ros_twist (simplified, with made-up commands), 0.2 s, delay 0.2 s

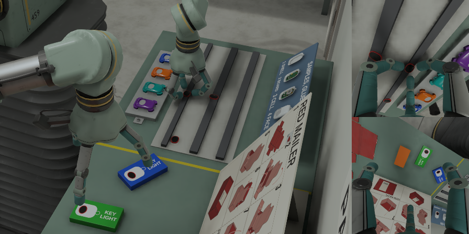R 464 -411 220, 0 0 -100, 0 100 0, 142, tips 0 -82 147, 71 41 147, -71 41 147. L 448 90 4, 0 0 -100, -43 -90 -1, 30, tips 0 23 133, 20 -11 133, -20 -12 133. Camera 821 -1009 946, -26 70 -66, 93 36 2

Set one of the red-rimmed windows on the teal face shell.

right_twist: {linear: {x: 0.000, y: 0.000, z: 0.000}, angular: {x: 0.00, y: 0.00, z: 0.00}}
right_gripper: {position: 0.142}
right_thumb: {thumb_x: 0.000, thumb_y: 0.000, thumb_z: 0.000}
right_index: {index_x: 0.000, index_y: 0.000, index_z: 0.000}
right_middle: {middle_x: 0.000, middle_y: 0.000, middle_z: 0.000}
left_twist: {linear: {x: 0.000, y: 0.000, z: 0.000}, angular: {x: 0.00, y: 0.00, z: 0.00}}
left_gripper: {position: 0.023}
left_thumb: {thumb_x: 0.000, thumb_y: -0.017, thumb_z: 0.000}
left_index: {index_x: -0.020, index_y: 0.010, index_z: 0.000}
left_middle: {middle_x: 0.021, middle_y: 0.010, middle_z: 0.000}
